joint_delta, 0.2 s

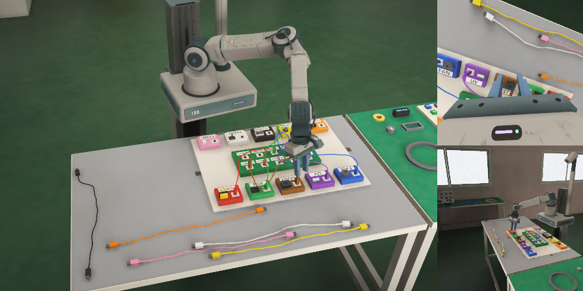R joints -50 70 -70 83 -106 -67 -44, 678 144 160, 16 5 -99, 27 -96 0, 30. Torso joints 592. Base. Camera 1718 -583 1241, -73 29 -62, 37 93 0

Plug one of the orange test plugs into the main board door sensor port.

R515468524559540544332500 B500500500
